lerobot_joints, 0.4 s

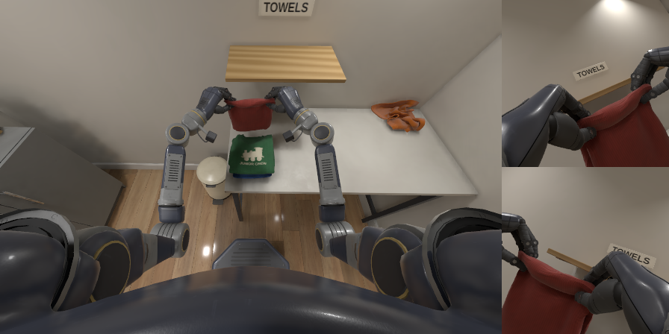R joints 16 20 -19 91 71 -34 -48, 617 -66 284, 62 56 -55, 54 20 82, 3, tips 17 38 125, 18 57 127, 3 54 126, -12 47 122, -27 49 109. L joints 11 19 -12 92 71 -36 -50, 615 70 284, 62 -56 -54, -54 20 -82, 4, tips 16 -34 125, 21 -53 126, 3 -52 127, -13 -47 122, -28 -49 109. Torso joints 630. Base. Head 0 60. Camera 100 0 694, 50 0 -87, 0 -100 0
{"right_j1.pos": 15.6, "right_j2.pos": 19.6, "right_j3.pos": -18.5, "right_j4.pos": 91.5, "right_j5.pos": 70.9, "right_j6.pos": -34.0, "right_j7.pos": -48.1, "right_grip.pos": 3, "right_thumb_x.pos": 16.7, "right_thumb_y.pos": 37.5, "right_thumb_z.pos": 125.0, "right_index_x.pos": 18.0, "right_index_y.pos": 57.0, "right_index_z.pos": 127.0, "right_middle_x.pos": 3.0, "right_middle_y.pos": 53.7, "right_middle_z.pos": 126.4, "right_ring_x.pos": -12.2, "right_ring_y.pos": 46.7, "right_ring_z.pos": 121.6, "right_little_x.pos": -27.2, "right_little_y.pos": 48.8, "right_little_z.pos": 108.8, "left_j1.pos": 11.1, "left_j2.pos": 18.9, "left_j3.pos": -11.7, "left_j4.pos": 91.6, "left_j5.pos": 71.5, "left_j6.pos": -36.4, "left_j7.pos": -50.2, "left_grip.pos": 4, "left_thumb_x.pos": 16.0, "left_thumb_y.pos": -33.7, "left_thumb_z.pos": 124.9, "left_index_x.pos": 21.4, "left_index_y.pos": -53.2, "left_index_z.pos": 126.5, "left_middle_x.pos": 3.1, "left_middle_y.pos": -51.9, "left_middle_z.pos": 126.9, "left_ring_x.pos": -12.7, "left_ring_y.pos": -47.1, "left_ring_z.pos": 122.1, "left_little_x.pos": -27.7, "left_little_y.pos": -48.9, "left_little_z.pos": 109.4, "t1.pos": 630.1, "forward.pos": 0.0, "left.pos": 0.0, "turn_left.pos": 0.0, "pan.pos": -0.1, "tilt.pos": 59.9}

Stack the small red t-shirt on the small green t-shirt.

{"right_j1.pos": 15.7, "right_j2.pos": 20.0, "right_j3.pos": -18.4, "right_j4.pos": 89.6, "right_j5.pos": 73.3, "right_j6.pos": -33.7, "right_j7.pos": -50.8, "right_grip.pos": 0, "right_thumb_x.pos": 18.6, "right_thumb_y.pos": 68.9, "right_thumb_z.pos": 111.0, "right_index_x.pos": 19.6, "right_index_y.pos": 35.7, "right_index_z.pos": 118.6, "right_middle_x.pos": 4.4, "right_middle_y.pos": 43.6, "right_middle_z.pos": 121.2, "right_ring_x.pos": -11.6, "right_ring_y.pos": 44.3, "right_ring_z.pos": 120.2, "right_little_x.pos": -27.2, "right_little_y.pos": 48.9, "right_little_z.pos": 108.8, "left_j1.pos": 10.8, "left_j2.pos": 19.2, "left_j3.pos": -11.7, "left_j4.pos": 90.0, "left_j5.pos": 73.0, "left_j6.pos": -35.7, "left_j7.pos": -52.1, "left_grip.pos": 0, "left_thumb_x.pos": 18.9, "left_thumb_y.pos": -65.3, "left_thumb_z.pos": 111.6, "left_index_x.pos": 19.4, "left_index_y.pos": -32.6, "left_index_z.pos": 117.6, "left_middle_x.pos": 4.8, "left_middle_y.pos": -41.0, "left_middle_z.pos": 121.5, "left_ring_x.pos": -12.6, "left_ring_y.pos": -46.5, "left_ring_z.pos": 121.9, "left_little_x.pos": -27.0, "left_little_y.pos": -48.5, "left_little_z.pos": 109.3, "t1.pos": 630.1, "forward.pos": 0.0, "left.pos": -0.2, "turn_left.pos": 0.0, "pan.pos": -0.2, "tilt.pos": 59.8}
